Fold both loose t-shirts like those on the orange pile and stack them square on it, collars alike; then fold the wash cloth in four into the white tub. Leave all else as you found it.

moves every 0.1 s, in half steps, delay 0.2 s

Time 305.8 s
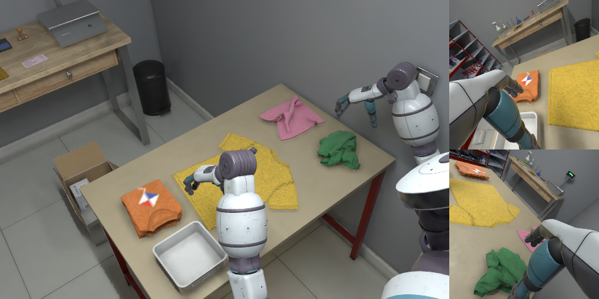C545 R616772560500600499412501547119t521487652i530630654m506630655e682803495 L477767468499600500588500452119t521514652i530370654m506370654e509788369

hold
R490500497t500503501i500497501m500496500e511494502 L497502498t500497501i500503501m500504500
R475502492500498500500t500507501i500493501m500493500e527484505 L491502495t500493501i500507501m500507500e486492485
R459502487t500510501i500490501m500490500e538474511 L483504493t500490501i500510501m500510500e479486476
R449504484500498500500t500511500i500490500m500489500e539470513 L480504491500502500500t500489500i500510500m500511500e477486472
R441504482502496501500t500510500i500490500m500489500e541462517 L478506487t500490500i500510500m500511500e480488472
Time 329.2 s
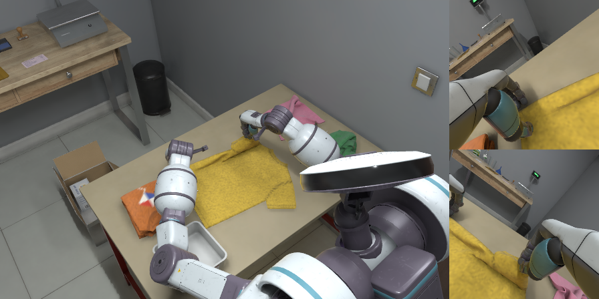C545 R509795569489597522443475578000t518549652i528559654m505563655e622802491 L438819545500600500551500414042t521473654i530411655m506411654e450775407

hold
hold
hold
hold
Lt502501500
hold
hold
hold
Lt501501500
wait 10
Lt501500500
hold
hold
hold
hold
Li500501500
hold
hold
hold
Lt500501500
hold
hold
Li499500500
hold
L499504497502500501500t500497500i500503500m500503500
L501504494503500502500t500495500i500505500m500505500
L504504493505500503500i501505500
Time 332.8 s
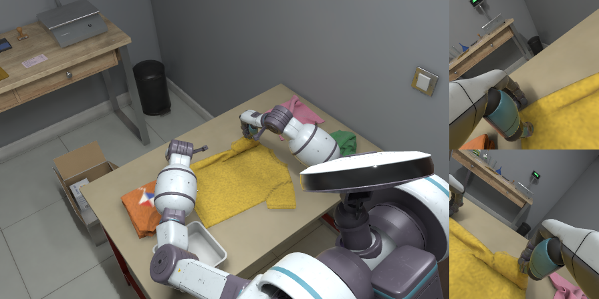C545 R509795569489597522443475578000t518549652i528559654m505563655e622802491 L438819545500600500551500414041t521473653i529412655m506411654e450775406

L504504493t500496500i500505500m500505500
L502506492t500496500i500505500m500505500
L501506494t500496500i500505500m500505500
L503506495t500497500i500505500m500505500
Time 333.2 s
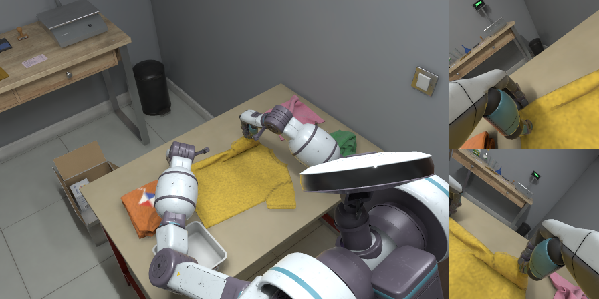C545 R509795569489597522443475578000t518549652i528559654m505563655e622802491 L439819543499600503551503414029t521468653i530418655m506418654e449777404

L503506495t500497500i500505500m500505500
L503506495t500497500i500505500m500505500
L501504494t500497500i500506500m500505500
L501504494t500497501i500506500m500505500
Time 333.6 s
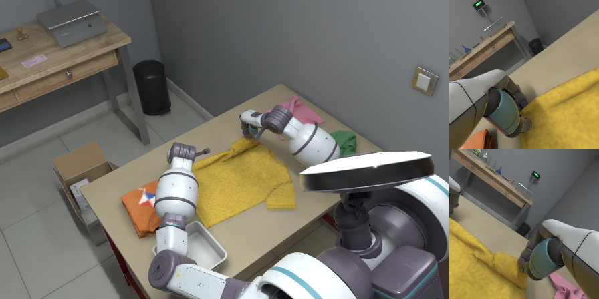C545 R509795569489597522443475578000t518549652i528559654m505563655e622802491 L440819542499600503551503414017t521463653i530425655m506425654e449778403

L503504495t500497501i500506500m500505500
L502504497t500497501i500506500m500505500
Lt500495500i500506500m500505500
Lt500495500i500507500m500505500
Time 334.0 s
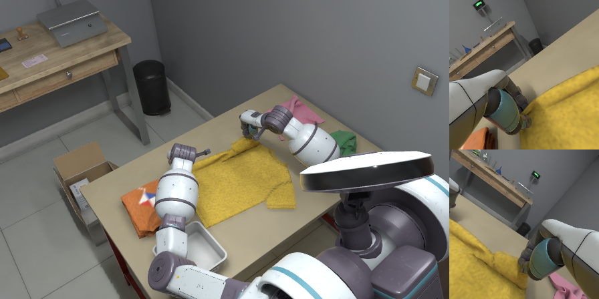C545 R509795569489597522443475578000t518549652i528559654m505563655e622802491 L440819541499600503551503414007t521458653i530431655m506430655e449778402

Lt500494500i500507499m500505500
Lt500494500m500506500
L498506499t500496499i500503499m500501499
Lt500491498i500507498m500503499
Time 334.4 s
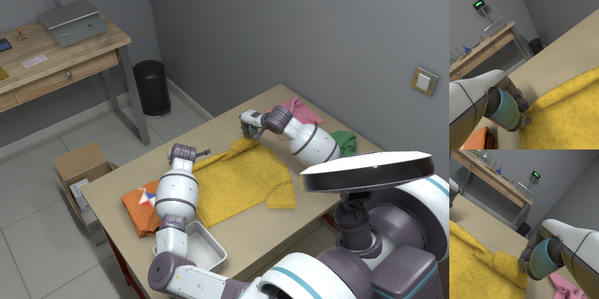C545 R509795569489597522443475578000t518549652i528559654m505563655e622802491 L441819541499600503551503414000t521456654i530436655m506435655e449778402

Lt501487496i499509497m500504498
Li499510497
Lm501505498
hold
hold
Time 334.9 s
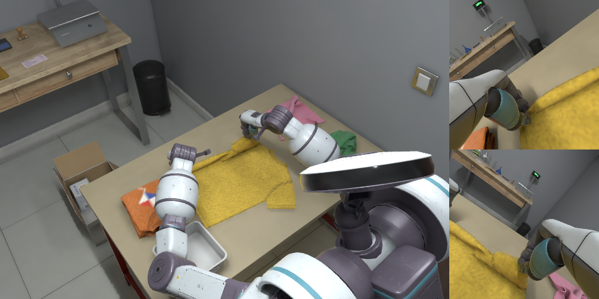C545 R509795569489597522443475578000t518549652i528559654m505563655e622802491 L441819541499600503551503414000t521455654i530436655m506436655e449778402

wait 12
L498502499502500501500t501484495i499511496m500505497
L498498499503502502500t502476492i499516494m500508496
L499494497503502502500t503469488i499521491m501510495
L500490496505502503500
L503486495505502503500i499521491
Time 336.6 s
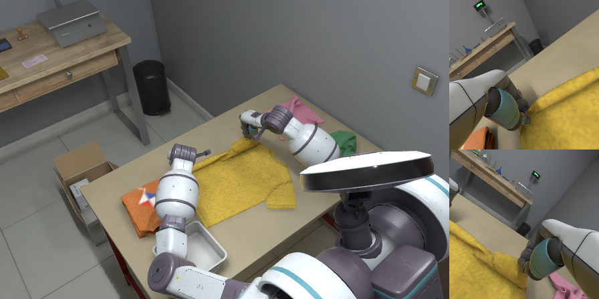C545 R509795569489597522443475578000t518549652i528559654m505563655e622802491 L440818541498600504550504414000t521455654i530436655m505437655e448779401

L504486493505504503500t504469488i501522491
L506484494505504503500
L505486491506502501500
L506486490506502501500
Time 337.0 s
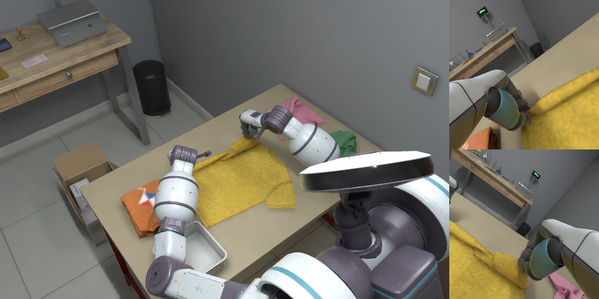C545 R509795569489597522443475578000t518549652i528559654m505563655e622802491 L441815540496600508548509413000t521455654i528437655m507438654e447779398

L508486486505504503500e487500479
L509486484505504503500
L509486484505504503500
L510490483506504501500
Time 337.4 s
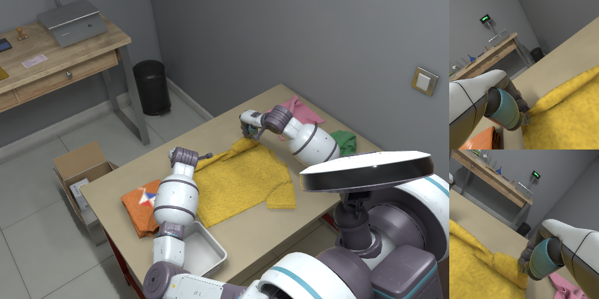C545 R509795569489597522443475578000t518549652i528559654m505563655e622801491 L442813538494599512546513412000t520455654i528437655m507438654e444780394

L511490481506504501500
L510494478505504503500
L509492480505504503500
L509496489
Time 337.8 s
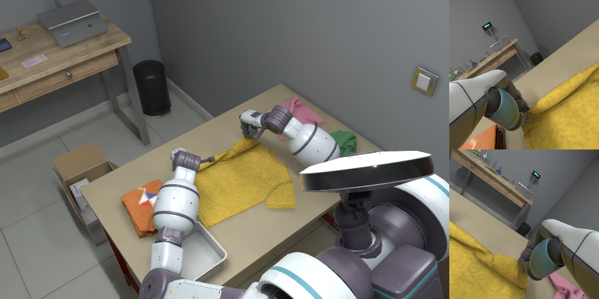C545 R509795569489597522443475578000t518549652i528559654m505563655e622802490 L444810534493598517543518412000t520455654i528437655m507438654e443782388

hold
L500502500500500500500
hold
hold
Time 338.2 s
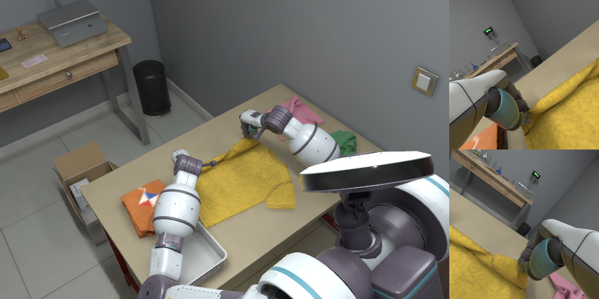C545 R509795569489597522443475578000t518549652i528559654m505563655e622801490 L446809532492598519542520411000t520455654i528437655m507438654e442783386

hold
hold
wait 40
R515502474503504502500 L505500491503502502500
R529506450507510504500 L510500483505502503500
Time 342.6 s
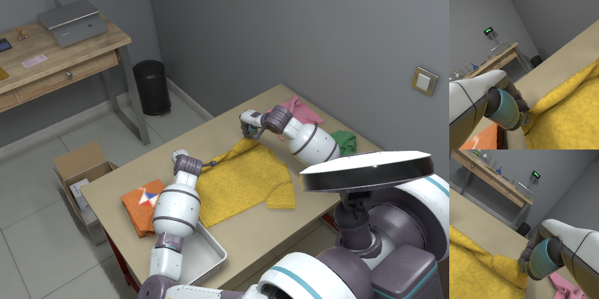C545 R509795569489597522443475578000t518549652i528559654m505563655e622802490 L446809532492598519542520412000t520455654i528437655m507438654e442783386

R536510438510514506500 L513500478507504504500
R534512439509514508500 L512498479508504502500
R531522444508514507500 L511506481506504501500
R529528450507514504500 L509510484505504503500
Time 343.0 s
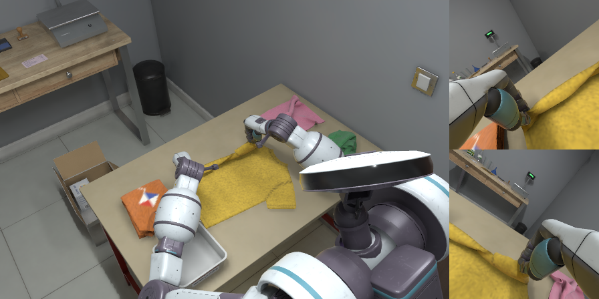C545 R515796560487595528449469580000t518549652i528559654m505563655e630808481 L447809529491597523540525412000t520455654i528437655m507438654e442786380

R526530455507512504500 L508508486507504504500e495506476
R524532459509512505500 L508510486505502503500
R520534463509512505500e525526450 L505510487505502503500
R516534470507512504500 L506512490506504501500
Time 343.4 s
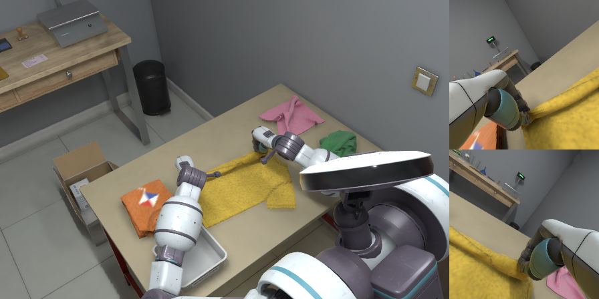C545 R521803549486592535459462583000t518549652i528559654m505563655e636815470 L449811526489595528537530412000t520455654i528437655m507438654e441787375

R513534478507512504500 L505514491506504501500
R510536483507510504500 L504512493505502503500
R506534485505510503500 L503512495505502503500
R506532490505508503500 L502512497503502502500
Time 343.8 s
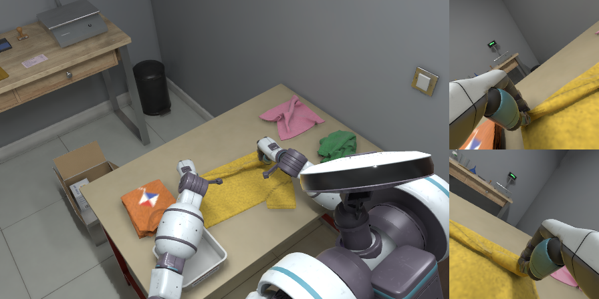C545 R524809544485590541467457584000t518549652i528559654m505563655e639820460 L450813524489594531534533412000t520455654i528437655m507439654e442790371

R504530493505508503500 L499512497503502502500
R502526497505508503500 L499510497503502502500
R499516497 L501506498
L500502500
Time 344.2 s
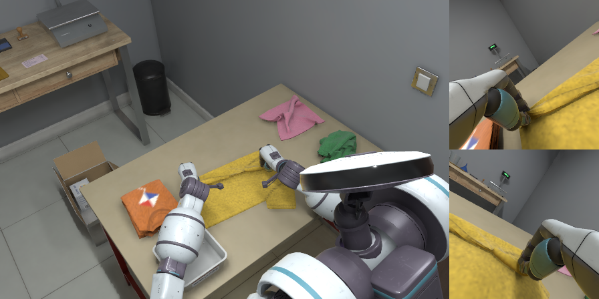C545 R525815542486588545473453584000t518549652i528559654m505563655e639823452 L451815523487593534533536413000t520455654i528437655m507439654e442792369

hold
hold
hold
hold
hold
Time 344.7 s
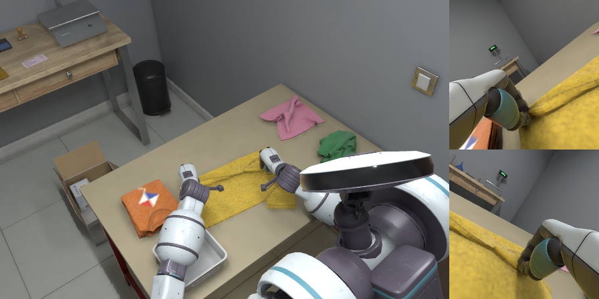C545 R525816542486588546474452584000t518549652i528559654m505563655e639824452 L451816523487593535532537413000t520455654i528437655m507439654e442792369

R499500502 L499502502
hold
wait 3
R502500501494498499500 L500500500497500498500i501521492
R502500501489498496500t505514494i501492496m502498497 L500500500493498496500t503479492i501509497m499500498
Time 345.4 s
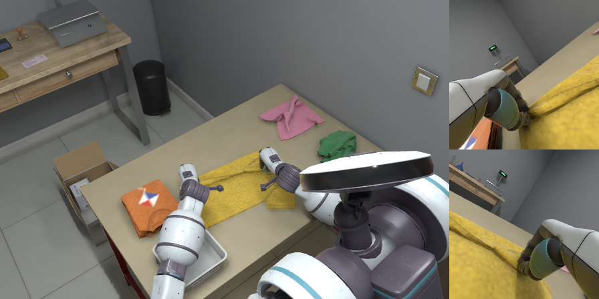C545 R525816542486588546474452584000t518549652i528559654m505563655e638824452 L451816524487593535532537413000t520455654i528437655m507439654e442792369

R502498501484498495500t504496499i501511501m501512500 L500498500489496496500t502499497i502492500m499488500
R501500498482496494500t503483501i501523501m501515500e494488529 L501500498487496495500t501513499i503481500m499483500
R501500498481496493500t504479502i501522502m500520501 L503500499487496495500t501517500i501480500m500478501
R503500499481496493500t501484501i501516500m500514500 L503500499487496495500t500516501i501482500
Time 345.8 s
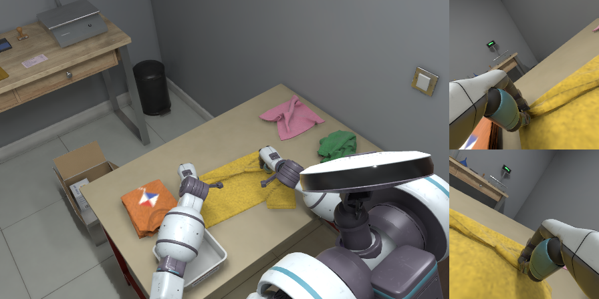C545 R525817542488593535470463588013t521541652i529574654m506575654e637822456 L451816523490596527535529411014t521460653i530426655m506425654e442790372

R502500501482496494500t500494500i501508500 L502500501487498495500t500506500i500492499m500492500
R502500501487498495500m500502500 L500500500489498496500i500498499
R500500500490498497500i500502500
L501498498
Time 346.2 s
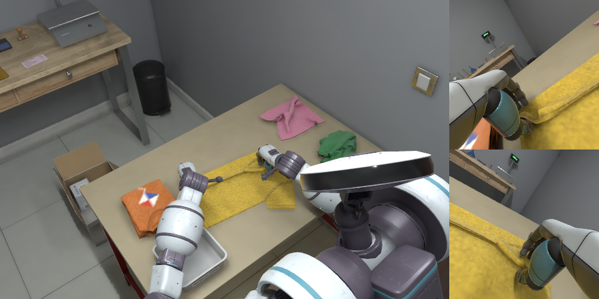C545 R526817541491597524467474591035t521530653i530585655m506586654e635820461 L451817523492598519538520410036t521470653i530414654m506414654e441788376

hold
hold
hold
R500490500498502499500t500498500i500502500m500502500 L505500491495498497500t500502500i500498500m500498500
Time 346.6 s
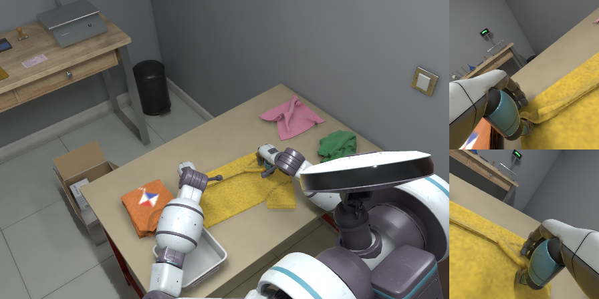C545 R526817541491597523467475591035t521530653i530586654m506586655e635820462 L451816522492598519538520410035t521470653i530414654m506414654e441788376

R501478498495502497500 L512500479490496494500
R503468495490502497500t500498500i500502500m500502500 L517498471485494494500e494490503
R505470491489504496500 L519498467483494493500e494488503
R507474488487504495500 L521496468485494494500e495492501
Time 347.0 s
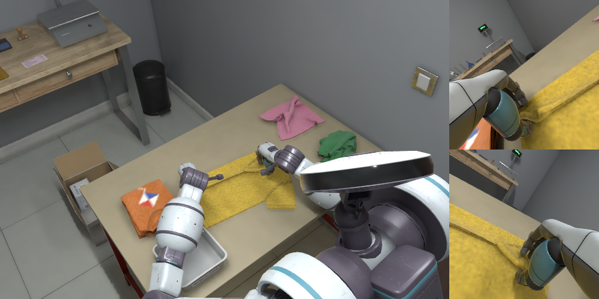C545 R526813540493598520467479592039t521529653i530587654m506588655e632819464 L453816518495599513541514410039t521472653i530412654m506412654e441787376

R510478483489504496500 L525496469487496495500
R514484471489504496500 L524490470490496497500
R517486463490504497500 L522482474
R517488455490504497500 L521478475497498498500
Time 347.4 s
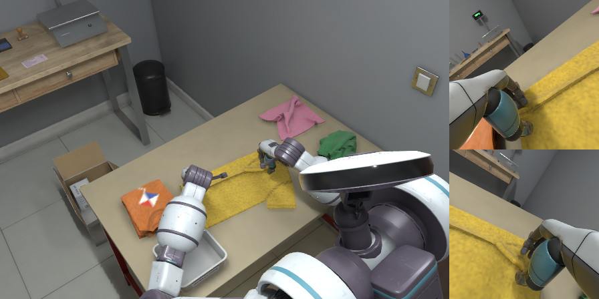C545 R528808536496599512470487594039t521529653i530588654m506588655e629819466 L458815511498600504544505411039t521472653i530412654m506412654e440786376

R520490449490502497500 L521476475497498498500
R521492445490502497500 L520474477497496498500
R523496446490504497500e507504488 L520478477497496498500
R521496448490504497500 L521480475497498498500
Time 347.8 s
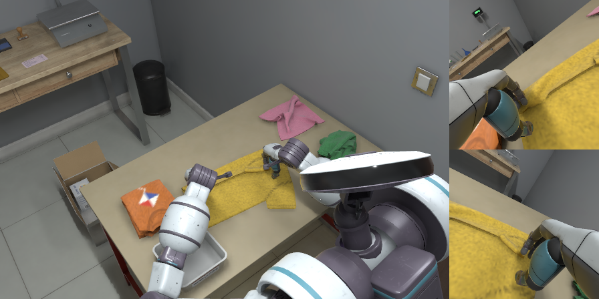C545 R533806524498600505472495596039t521528653i530588654m506588655e629820464 L463810505499600502547502412039t521472653i530412654m506412654e439786374

R522498450491502495500 L522484474497498498500
R518504453493502496500 L524490470
R518512457497502498500 L525492469497496501500
R519518460 L525494466e495502488
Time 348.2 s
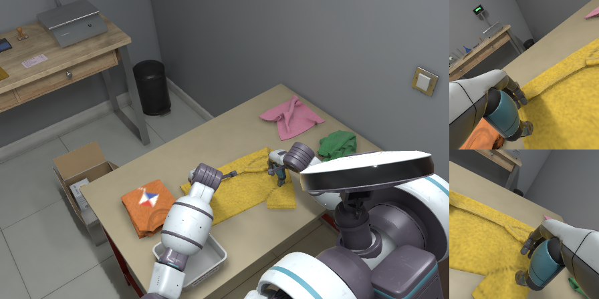C545 R537806514500600500474500596039t521528653i530588654m506588655e631821460 L468807499500600501548501412039t521472653i530412654m506412654e439786373

R519526460500502500500 L527494465498498499500e495502485
R517532463 L526496467498498499500e497504485
R515534467 L527496470
R513530473 L523500472500498500500
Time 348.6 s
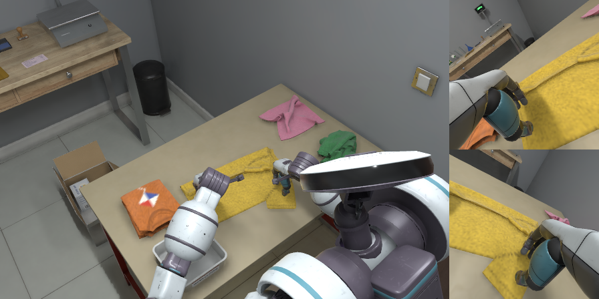C545 R541812506500600501475499597039t521528653i530588654m506588655e636824453 L473806492500600500550500413039t521472653i530412654m506412654e439787369

R510526478498502499500 L518500478
R506516490 L510500487
hold
R500502500 L500502500
